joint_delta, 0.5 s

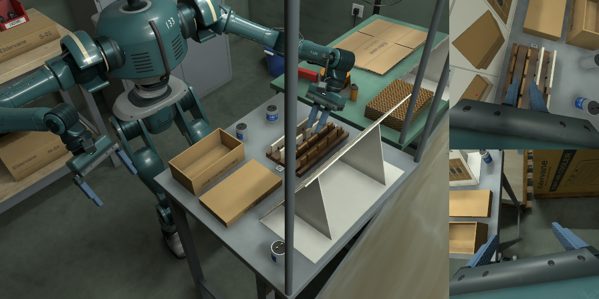R joints 75 86 -67 124 -96 69 21, 435 -334 181, 48 17 -86, 31 -95 -1, 110. L joints 56 41 -37 73 -96 96 -64, 554 261 99, 4 -49 -87, -100 -9 0, 22. Torso joints 398. Base. Camera 1169 -436 890, -63 37 -69, 59 80 -11

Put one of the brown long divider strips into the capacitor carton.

L491500497500493487497500 B500500500
